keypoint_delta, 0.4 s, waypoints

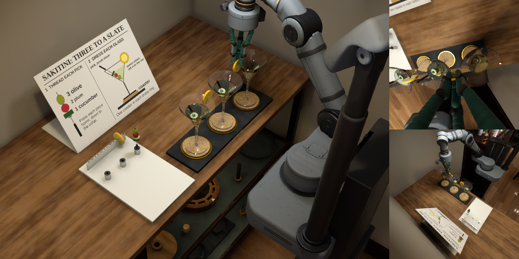R 155 1113 1376, -5 99 -9, 15 10 98, 12. Camera 1369, 1 73 69, 100 -1 0

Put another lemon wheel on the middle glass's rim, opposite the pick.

R492520490501501504500501495
